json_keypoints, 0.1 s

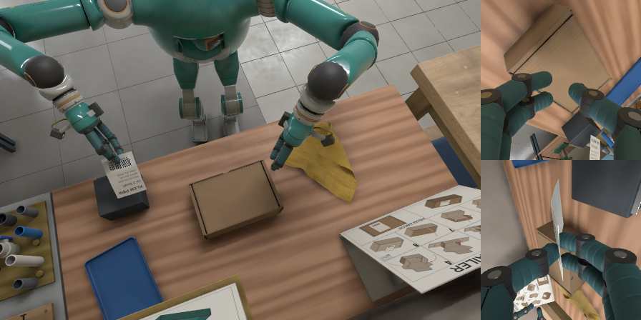R 580 -229 972, 63 42 -65, -66 -15 -74, 0, tips 0 -8 144, 12 3 145, -12 6 145. L 639 168 988, 30 -34 -89, 80 -42 43, 15, tips 0 16 146, 12 -16 146, -12 -15 147. Base. Camera 878 43 1646, -36 5 -93, 11 99 1
{"right": {"points": [503.7, -279.2, 1050.5, 586.3, -227.4, 979.8, 573.1, -230.4, 965.0], "thumb": [0.0, -8.5, 144.4], "index": [11.5, 3.4, 145.2], "middle": [-11.5, 5.6, 145.5]}, "left": {"points": [603.0, 208.4, 1095.1, 652.8, 160.4, 995.4, 624.8, 175.2, 980.5], "thumb": [0.0, 16.3, 145.5], "index": [11.5, -16.5, 146.3], "middle": [-11.5, -15.1, 146.9]}, "base": [0.0, 0.0, 0.000]}

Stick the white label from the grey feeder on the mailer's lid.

{"right": {"points": [519.6, -228.9, 1052.5, 601.7, -176.5, 981.8, 588.5, -179.5, 967.0], "thumb": [0.0, 1.7, 139.6], "index": [11.5, -4.4, 141.4], "middle": [-11.5, 0.1, 143.2]}, "left": {"points": [611.1, 200.8, 1099.2, 660.0, 154.4, 998.7, 634.9, 167.7, 985.2], "thumb": [0.0, 15.3, 145.5], "index": [11.5, -14.5, 146.3], "middle": [-11.5, -14.2, 146.9]}, "base": [0.1, -0.1, 0.000]}
